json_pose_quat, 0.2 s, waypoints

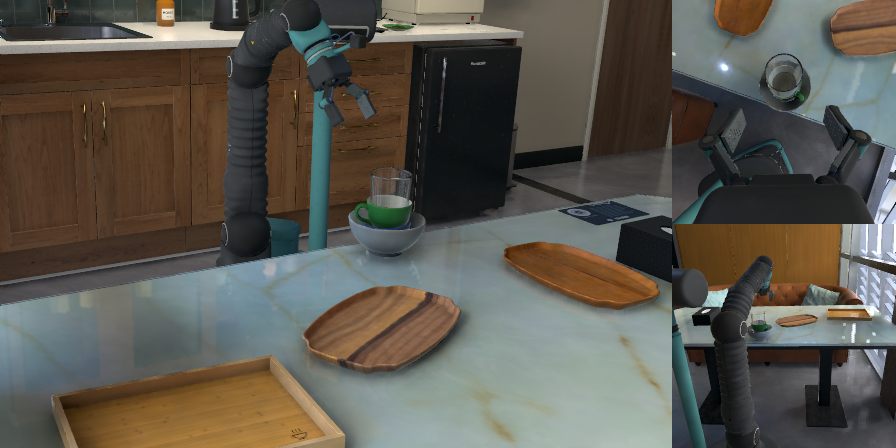R 414 336 246, 24 57 -79, 92 -40 0, 96. Camera 2038 655 591, -93 -20 -32, -22 97 5
{"arm": {"position": [0.414, 0.336, 0.246], "rotation": [0.179, -0.790, -0.519, -0.273], "gripper": 0.096}}

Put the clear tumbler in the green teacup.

{"done": true}
